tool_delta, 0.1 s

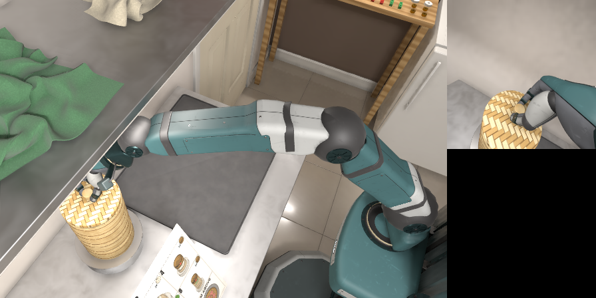R -260 708 373, -13 95 -28, -90 0 44, 7, tips 16 31 124, 16 60 125, 7 45 63. Base. Camera 1016, 5 81 59, 100 -7 0

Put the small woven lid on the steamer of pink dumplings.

R498500506500500500493t501509498i501492497m500500500 B500500500
